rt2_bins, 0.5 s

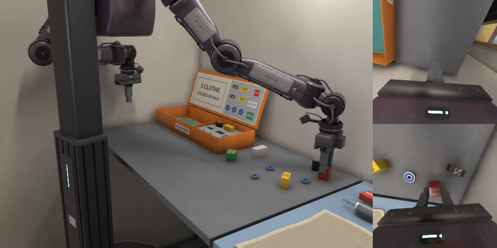R 396 -627 840, 0 -1 -100, 100 3 0, 29. L 255 222 952, 0 0 -100, -100 9 0, 0. Base. Camera -625 -993 1278, 69 67 -29, 70 -72 1

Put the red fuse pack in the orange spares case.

0 130 138 175 128 128 147 193 128 128 128 128 128 128 247 128 128 128
